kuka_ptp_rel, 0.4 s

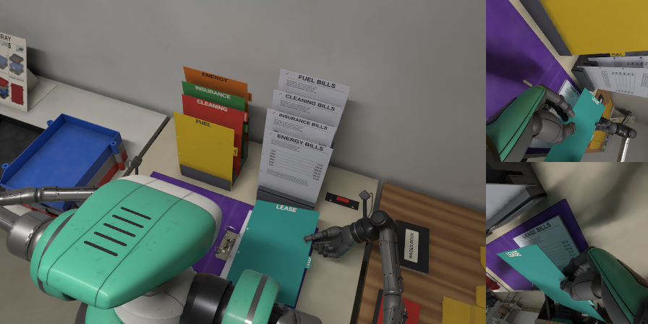R joints 34 72 -27 95 120 -95 81, 403 -274 137, -38 92 -11, 9 -8 -99, 0, tips 14 43 124, 22 54 125, 4 53 124, -10 41 63, -20 38 56. L joints 44 91 -61 144 108 -11 96, 366 74 186, 5 -100 8, -61 4 79, 7, tips 15 -36 124, 23 -58 125, 6 -58 125, -10 -40 65, -21 -38 58. Torso joints 202. Base. Camera -153 -252 1137, 59 20 -78, 35 -94 2

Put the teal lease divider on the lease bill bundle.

R: PTP_REL {A1 1.57, A2 -4.43, A3 -3.02, A4 -4.55, A5 -3.11, A6 -2.82, A7 1.05}
R: GRIP(0.4)
L: PTP_REL {A1 11.31, A2 10.03, A3 -9.96, A4 -0.93, A5 36.37, A6 -6.43, A7 -34.54}
L: GRIP(7.0)
L: SET_little({little_x -0.3, little_y -1.0, little_z 0.8})
